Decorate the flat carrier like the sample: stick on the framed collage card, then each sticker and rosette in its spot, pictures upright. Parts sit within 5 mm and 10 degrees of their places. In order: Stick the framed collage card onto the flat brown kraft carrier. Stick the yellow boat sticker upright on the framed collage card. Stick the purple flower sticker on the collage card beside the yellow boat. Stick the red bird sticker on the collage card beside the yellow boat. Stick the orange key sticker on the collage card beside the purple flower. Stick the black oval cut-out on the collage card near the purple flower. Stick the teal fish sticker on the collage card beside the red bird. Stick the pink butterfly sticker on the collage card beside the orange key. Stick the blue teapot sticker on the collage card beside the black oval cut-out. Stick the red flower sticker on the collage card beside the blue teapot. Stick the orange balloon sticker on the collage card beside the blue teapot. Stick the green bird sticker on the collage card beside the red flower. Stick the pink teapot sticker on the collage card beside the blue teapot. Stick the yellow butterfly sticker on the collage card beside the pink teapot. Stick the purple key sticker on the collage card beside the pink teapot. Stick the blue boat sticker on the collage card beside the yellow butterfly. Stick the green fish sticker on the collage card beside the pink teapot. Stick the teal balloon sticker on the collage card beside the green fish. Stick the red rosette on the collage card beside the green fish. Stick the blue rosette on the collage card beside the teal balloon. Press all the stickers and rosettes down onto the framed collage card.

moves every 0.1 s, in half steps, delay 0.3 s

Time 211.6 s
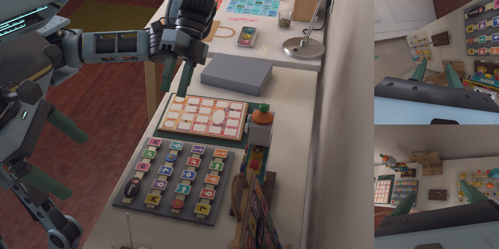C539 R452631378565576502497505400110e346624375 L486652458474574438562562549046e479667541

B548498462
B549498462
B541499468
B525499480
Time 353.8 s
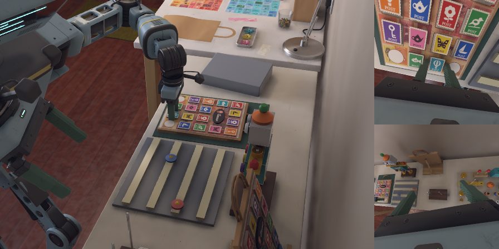C539 R451631379565576502497505400110e346624376 L483737550500600500477500403037e443674616

L500480500
L500466496
L501454487
L502460464
L504474439
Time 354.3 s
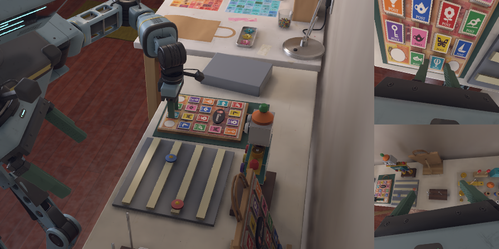C539 R451631379565576502497505400110e346624376 L483734550500600500477500403037e443673616

L505488415e562520444
L505498405500502500503
L505500400
L503502399
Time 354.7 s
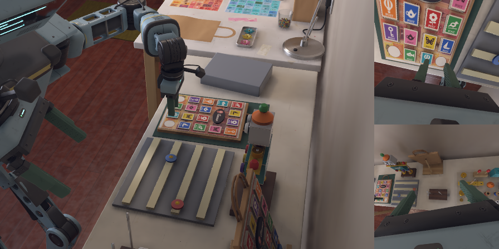C539 R451631379565576502497505400110e346624376 L483727540500600500477500403037e449675612

L503500395
L503500395
L503502395498502499500e543510401
L505502394
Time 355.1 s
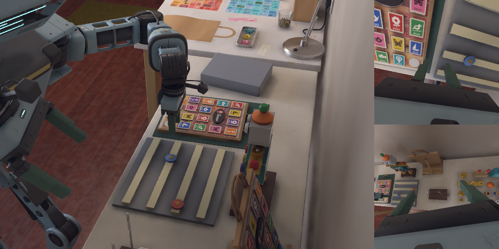C539 R451631379565576502497505400110e345624376 L485727519500600500476500403040e463680595

L505500398499502497503
L502500401
L503500399
L505500400
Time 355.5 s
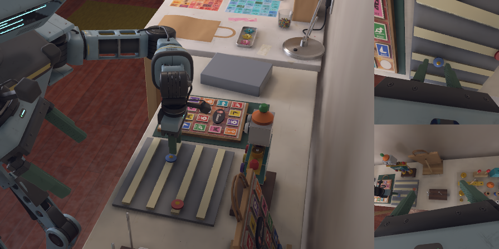C539 R451631379565576502497505400110e345624376 L486727495500600500475500403040e473684574

L505500400500502500500e503494404
L504502398e497490399
L503504404
L502506416498500499503
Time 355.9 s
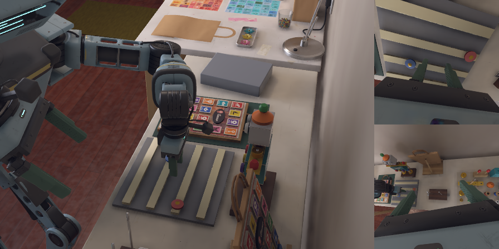C539 R451631379565576502497505400110e345624376 L487727473500600500475500403043e477685552

L501508446
L503506473
L502504490
hold
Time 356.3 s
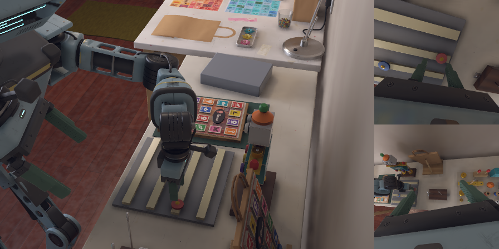C539 R451631379565576502497505400110e345624376 L487727454500600500474500403046e475684531

L500500500500502500500
L500500500
hold
hold
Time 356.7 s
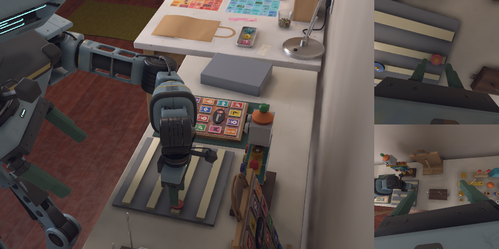C539 R451631379565576502497505400110e345624376 L488728452500600500474500403046e474684527

L500514500
L500528500
L499534502
L499528502
L500520500
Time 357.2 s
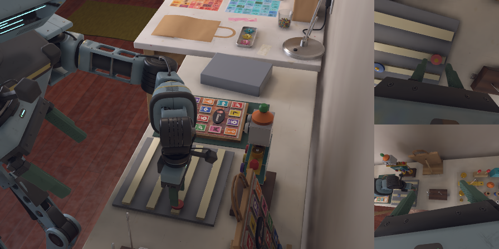C539 R451631379565576502497505400110e345624376 L488729451500600500474500404046e474684527

L500512500
L500506500
hold
hold
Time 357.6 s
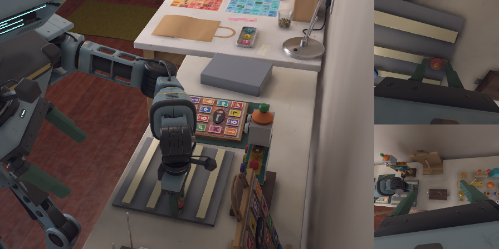C539 R451631379565576502497505400110e345624376 L488735452500600500474500404046e474688528

L500500500500498500482
hold
hold
hold
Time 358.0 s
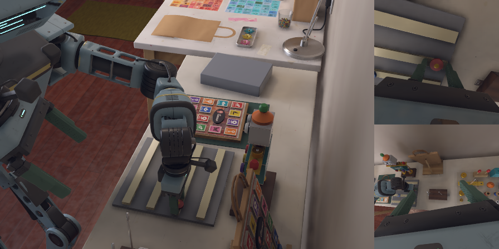C539 R451631379565576502497505400110e345624376 L488736452500600500474500404046e474688528

hold
L500500500500500500494
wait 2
L500488500
L499476502
L501466513
L500462530
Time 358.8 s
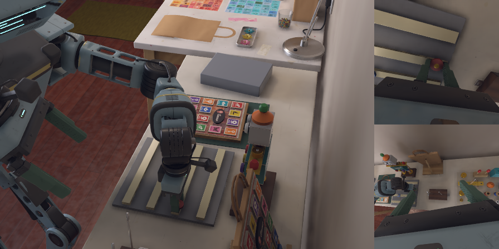C539 R451631379565576502497505400110e345624376 L488736452500600500474500403032e474688528

L501472559e516484561
L503486588
L502494605
L500498608
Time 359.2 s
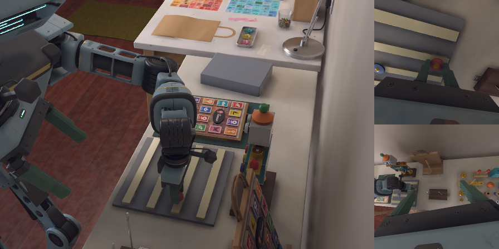C539 R451631379565576502497505400110e345624376 L488729455500600500474500403032e475686531

L501500611
L501500611502498501500
L502500609
L501500611e473486608
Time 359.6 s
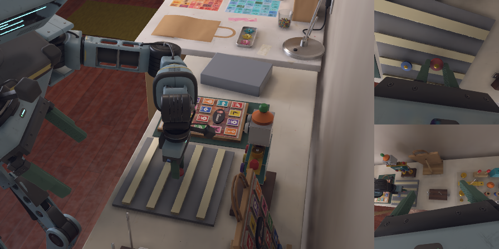C539 R451631379565576502497505400110e346624376 L488728476501600500474500403032e477685552

L501500611499498502500e464482606
L501498611e457482603
L501500611
L504500610
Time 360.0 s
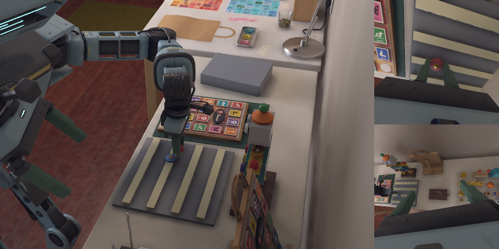C539 R451631379565576502497505400110e345624376 L488728501500600500475500403032e472684576

L502498609
L501500611502498501500
L501500611
L501498611
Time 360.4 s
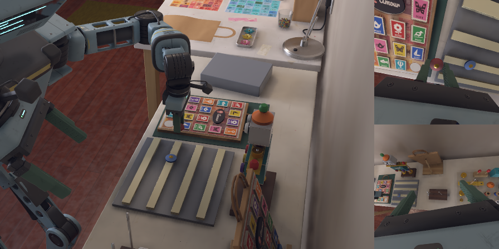C539 R451631379565576502497505400110e345624376 L488728522500600499476499403032e461680598

L501498611
L503500607
L503506597
L501512581500498500500e450482527
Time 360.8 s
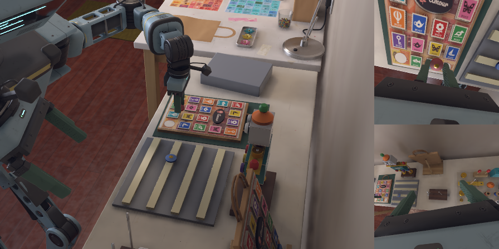C539 R451631379565576502497505400110e345624376 L488727550500600500477500403032e445673614

L500514552e467492517
L501514524e486502507
L501510509e497502501
hold
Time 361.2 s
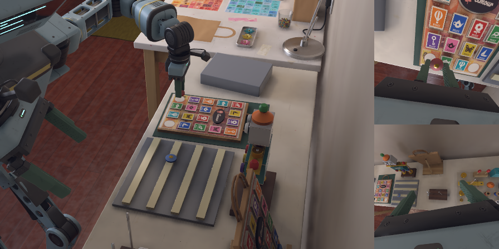C539 R451631379565576502497505400110e345624376 L488729571500600499477499403032e431667623

hold
hold
hold
hold
